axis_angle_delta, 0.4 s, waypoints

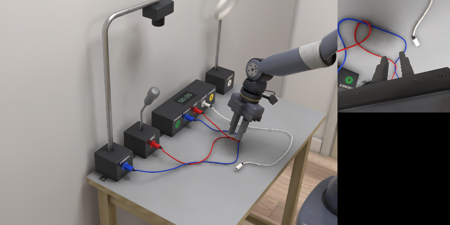R 443 36 84, 12 29 -95, -93 37 -1, 26. Base. Camera -121 1221 996, 48 -69 -54, -81 -58 2

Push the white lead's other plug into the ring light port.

position: -4.8 4.1 -1.8; rotation: 0.00 0.04 1.00 18.0
base: 0.0 0.0 0.0
